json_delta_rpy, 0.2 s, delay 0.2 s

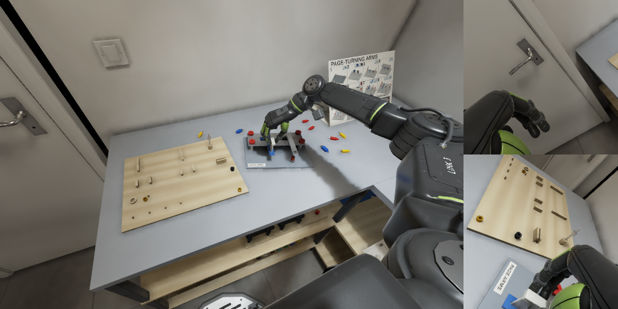R 519 -378 112, 0 0 -100, 38 93 0, 9, tips 15 34 124, 24 59 125, 6 59 125, -10 42 57, -22 41 52. L 427 417 342, 0 -1 -100, -100 -1 0, 33, tips 15 -23 124, 24 -70 125, 6 -71 125, -10 -40 66, -21 -39 60. Base. Head -23 46. Camera 96 -31 574, 64 -27 -72, -39 -92 0

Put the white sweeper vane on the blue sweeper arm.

{"right": {"position": {"x": 0.8, "y": 0.4, "z": -2.9}, "grip": 0.00}, "left": {"grip": 0.35}}
